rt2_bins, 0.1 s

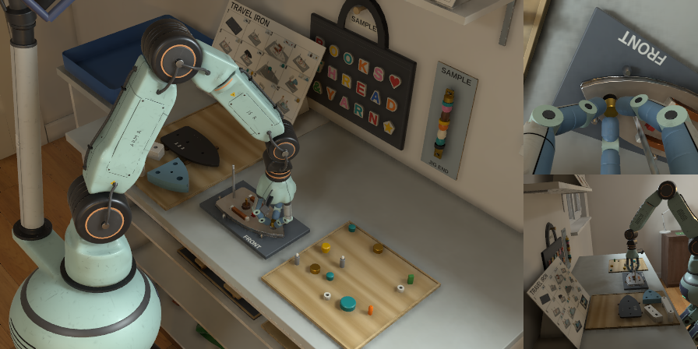R 361 -121 52, 1 8 -100, 0 100 8, 12, tips 0 -14 146, 13 7 146, -12 6 146. Base. Camera -560 -1107 1261, 52 58 -62, 75 -66 0

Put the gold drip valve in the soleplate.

0 128 128 127 128 128 128 255 128 128 128 128 128 128 128 128 128 128 128 128
